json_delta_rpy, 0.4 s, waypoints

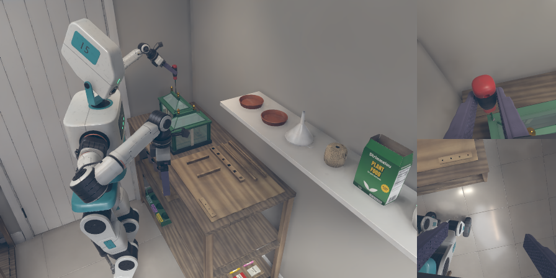R 320 -349 342, 0 0 -100, 0 -100 0, 128. L 421 743 324, 68 20 -70, 27 -96 0, 33. Base. Camera 339 -1297 1159, 12 82 -56, 99 -15 0

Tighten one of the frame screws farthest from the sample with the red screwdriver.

{"right": {"position": {"x": 0.0, "y": -0.1, "z": -0.3}}, "left": {"position": {"x": 1.0, "y": -0.1, "z": 4.0}, "rotation": {"roll": 0.1, "pitch": -0.1, "yaw": -0.1}, "grip": 0.00}, "base": {"forward": 0.0, "left": -0.1, "turn_left": 0.0}}
